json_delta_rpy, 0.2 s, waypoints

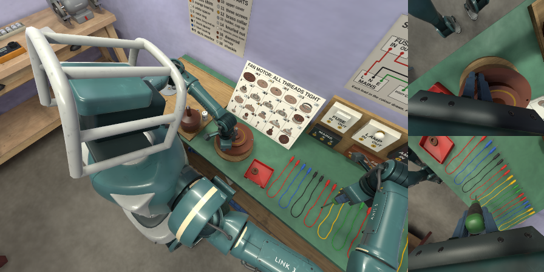R 401 -508 272, 0 0 -100, 89 -46 0, 29. L 363 -42 91, -1 0 -100, 72 69 -1, 8. Base. Camera -10 -288 928, 36 37 -85, 67 -74 -3

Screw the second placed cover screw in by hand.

{"right": {"position": {"x": 0.0, "y": -0.5, "z": 0.2}, "grip": 0.00}, "left": {"position": {"x": 2.1, "y": -0.5, "z": 0.0}, "rotation": {"roll": 0.0, "pitch": -0.6, "yaw": -21.5}, "grip": 0.05}}
